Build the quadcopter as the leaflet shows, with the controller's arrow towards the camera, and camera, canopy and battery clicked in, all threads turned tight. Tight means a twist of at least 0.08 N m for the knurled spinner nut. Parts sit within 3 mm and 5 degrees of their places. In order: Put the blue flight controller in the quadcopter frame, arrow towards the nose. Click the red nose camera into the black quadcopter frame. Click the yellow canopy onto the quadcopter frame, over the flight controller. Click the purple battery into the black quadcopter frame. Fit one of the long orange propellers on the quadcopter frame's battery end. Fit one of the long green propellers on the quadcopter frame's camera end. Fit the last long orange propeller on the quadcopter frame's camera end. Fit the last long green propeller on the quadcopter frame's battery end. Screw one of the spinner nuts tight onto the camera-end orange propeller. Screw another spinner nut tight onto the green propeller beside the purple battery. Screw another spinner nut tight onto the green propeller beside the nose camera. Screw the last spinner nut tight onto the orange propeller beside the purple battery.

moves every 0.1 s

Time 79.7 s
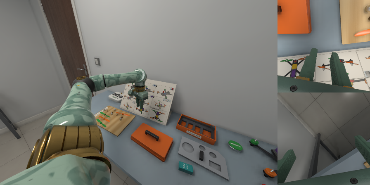C526 R609593180500600499449500586110e579536113 L502591380500600500437500577025e439540349 E560526

B490504522
B495502510
hold
hold
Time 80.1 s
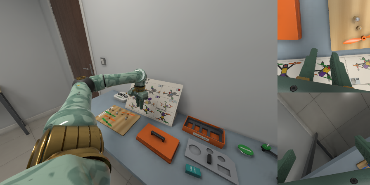C526 R609593180499600500449500586110e579536114 L502591380500600500437500577025e436540348 E560526

hold
hold
L488504509500515500500
L476509519500530500500
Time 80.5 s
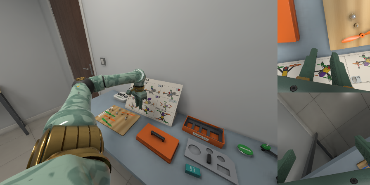C526 R609593180499600500449500586110e579536114 L498592382500600500448500585025e435541348 E560526

L468513525500539499500
L466513527501542500500
L465513527501543500500
L466515526501542500500
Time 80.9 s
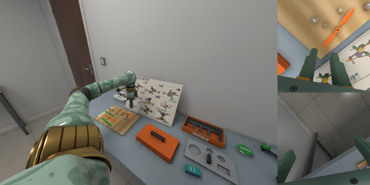C526 R609593180499600500449500586110e579536114 L484598393500600500505500600025e431552346 E560526

L472522522501535500500
L480529516501526501500
L489530509501514501500e499509498
L496527503e499507498
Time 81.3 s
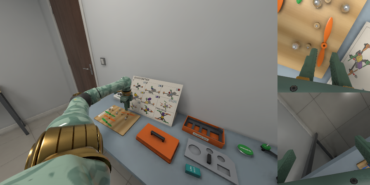C526 R609593180499600500449500586110e579536114 L477609399500600500536500593025e430559344 E560526

L499515500
hold
hold
L500500500
L500500500
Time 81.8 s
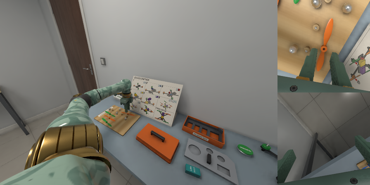C526 R609593180499600500449500586110e579536114 L477612399500600501536499593025e430560344 E560526

L500504500
L501513500500501500500
L500519500
L500520500
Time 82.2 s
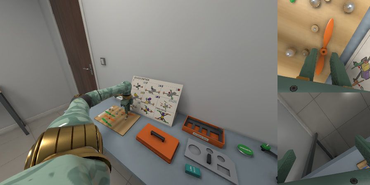C526 R609593180499600500449500586110e579536114 L477617399499600501537500593025e430561344 E560526

L500515499
L500507500
hold
hold
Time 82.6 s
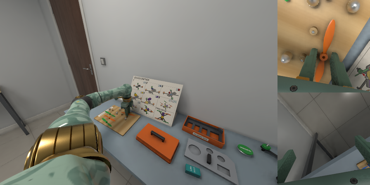C526 R609593180499600500449500586110e579536114 L477621399499600501537500593025e431562344 E560526

L500499500500500500475
hold
hold
hold
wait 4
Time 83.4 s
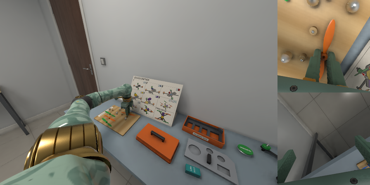C526 R609593180499600500449500586110e579536114 L477621399499600501536500593013e431562344 E560526

L499486499
L499471499
L500459497500498500500
L501455494500495500500
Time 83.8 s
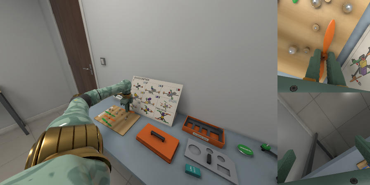C526 R609593180499600500449500586110e579536114 L477611399500600501536499593013e430559344 E560526

L502455487499490500500
L504456480499486500500
L505459476499483500500
L505462475499482500500
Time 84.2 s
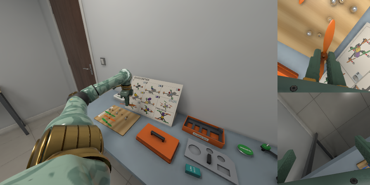C526 R609593180499600500449500586110e579536114 L479592392500600501518499598013e428557343 E560526

L505467477499483500500
L504473480499485501500
L502484488499491501500
L501494495
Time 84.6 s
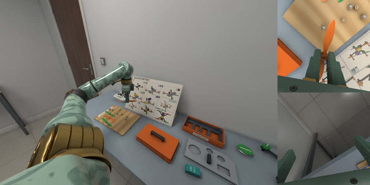C526 R609593180499600500449500586110e579536114 L481581384500600501498499600013e427553343 E560526

hold
hold
hold
B501500497
B504499492
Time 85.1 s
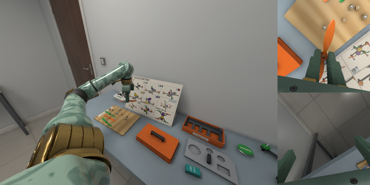C526 R609593180500600500449500586110e580536114 L481581384500600500498500600013e427553343 E560526

B507498486
B510497480
B513496474
B516495468
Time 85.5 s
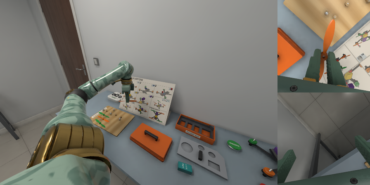C526 R609593180500600500449500586110e580536114 L481581384500600500498500600013e427553343 E560526

B518494463
B520493458
B522492454
B524492450
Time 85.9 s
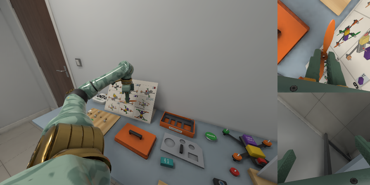C526 R609593180500600500449500586110e580536114 L481581384500600500498500600013e427553343 E560526

B526491447
B528490444
B529490441
B530490438
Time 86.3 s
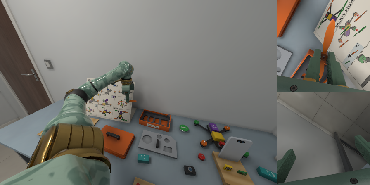C526 R609593180499600500449500586110e579536114 L481581384500600500498500600013e427553343 E560526

B530489436
B530489436
B531489435
B531489436
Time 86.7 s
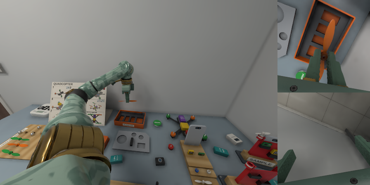C526 R609593180499600500449500586110e579536114 L481581384500600500498500600013e427553343 E560526

B531489436
B530489438
B530489439
B528490442
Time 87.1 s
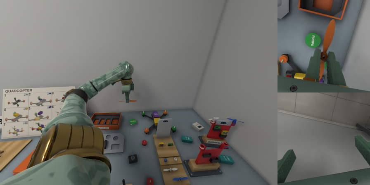C526 R609593180499600500449500586110e579536114 L481581384500600500498500600013e427553343 E560526

B527491445
B525492448
B523492452
B521493456
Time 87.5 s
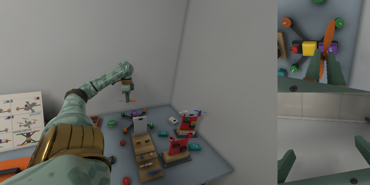C526 R609593180499600500449500586110e579536114 L481581384500600500498500600013e427553343 E560526

B520493460
B517494465
B514495471
B511497476
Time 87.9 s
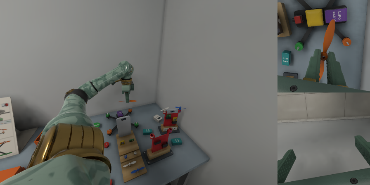C526 R609593180499600500449500586110e579536114 L481581384500600500498500600013e426553343 E560526

B509498482
B506498488
hold
hold
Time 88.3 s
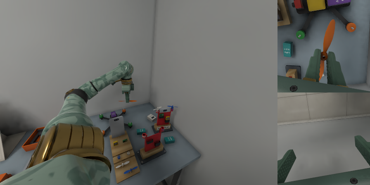C526 R609593180499600500449500586110e579536114 L481581384500600500498500600013e426553343 E560526

hold
hold
hold
hold
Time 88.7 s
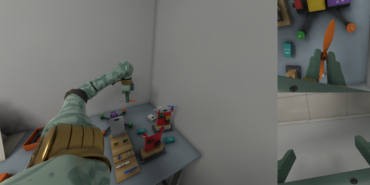C526 R609593180499600500449500586110e579536114 L481581384500600500498500600013e427553343 E560526

hold
L493509510500494500500
L487518521500488500500
L482524529500483500500
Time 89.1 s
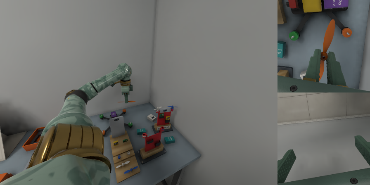C526 R609593180499600500449500586110e579536114 L478586389500600499487500599013e427554343 E560526

L480526532501482500500
L480528531502482500500
L482529528502484500500
L488529518501489500500
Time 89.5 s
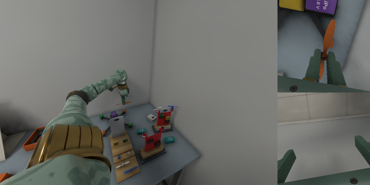C526 R609593180499600500449500586110e579536114 L470598401500600500463500593013e428556343 E560526

L494527509
L499525502
L500521500
L500513500
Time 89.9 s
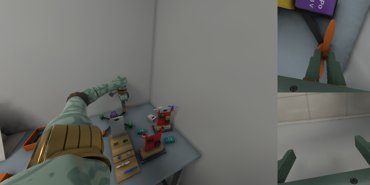C526 R609593180499600500449500586110e579536114 L469608402499600500462499592013e428557343 E560526

L500504500
hold
hold
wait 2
L501501501500499500500
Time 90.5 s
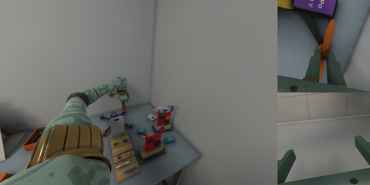C526 R609593180499600500449500586110e579536114 L469609403500600501461499592013e428558343 E560526

L501503503
L501506502
L500509500
L500510500
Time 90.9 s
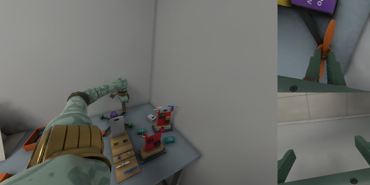C526 R609593180499600500449500586110e579536114 L470612403500600501461499592013e428557343 E560526

L500510500
L500506500
hold
hold
L499502499500500499512
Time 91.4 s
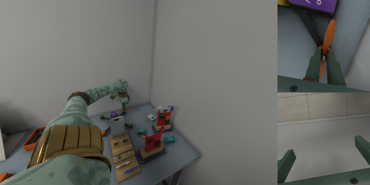C526 R609593180500600500449500586110e579536114 L470613404499600501461499592013e428557344 E560526

hold
hold
hold
L500500499
L500489499
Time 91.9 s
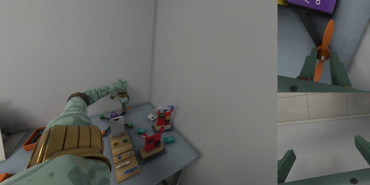C526 R609593180499600500449500586110e579536114 L470613403500600501461499592025e428558343 E560526

L501477497500501500500
L508469488500508500500
L516469476500516500500
L523473465500523501500
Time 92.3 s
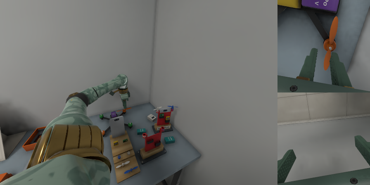C526 R609593180500600500449500586110e579536114 L473603398501600501471499596025e427558342 E560526

L527478458499527501500
L528482455499528500500
L528483456499528500500
L524485462499524500500
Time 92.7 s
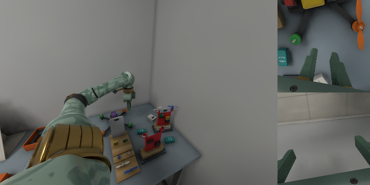C526 R609593180499600500449500586110e579536114 L485595381500600501510499600025e426558342 E560526

L519488470499519500500
L511494482498511500500
hold
hold
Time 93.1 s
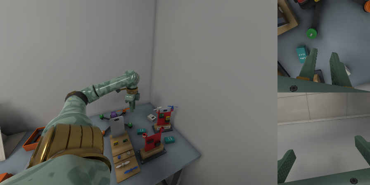C526 R609593180499600500449500586110e579536114 L490592373500600500527500596025e427556343 E560526

hold
hold
B498501504
B495502511
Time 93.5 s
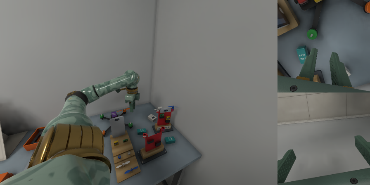C526 R609593180499600500449500586110e579536114 L490592373500600500527500596025e427556343 E560526

B491503521
L498499500 B486504529
B482506537
B479507545
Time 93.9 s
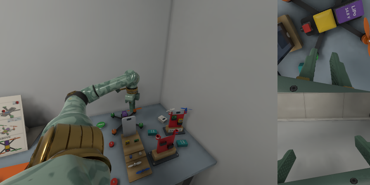C526 R609593180499600500449500586110e579536113 L490591373500600500527500596025e430556344 E560526

B476507552
B473508558
B469509565
B467510570
